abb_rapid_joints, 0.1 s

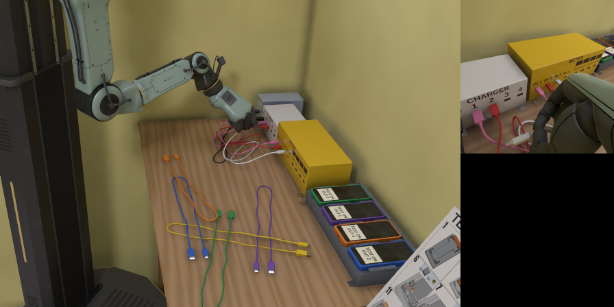R joints -68 -4 103 -31 -73 97, 348 404 70, 5 44 -90, 95 -29 -9, 0, tips 20 51 129, 25 64 132, 8 55 75, -14 52 67. Torso joints 761. Base. Camera 820 -1055 830, -29 82 -49, 93 36 5
MoveAbsJ [-67.5,-4.4,102.6,-31.4,-73.5,96.6], vmax, fine, tool0;
g_MoveTo 0.0;
Set_thumb [20.1,50.7,128.6];
Set_index [24.8,63.7,131.7];
Set_middle [8.2,54.6,75.4];
Set_ring [-13.9,52.3,67.0];
Set_torso [760.7];
Set_base [0.0,0.0,0.0];

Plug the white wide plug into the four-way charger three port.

MoveAbsJ [-72.6,0.1,97.6,-37.1,-83.3,113.9], vmax, fine, tool0;
Set_thumb [26.1,70.7,115.6];
Set_index [29.8,43.9,117.6];
Set_middle [8.2,54.6,75.5];
Set_ring [-13.9,52.3,67.1];
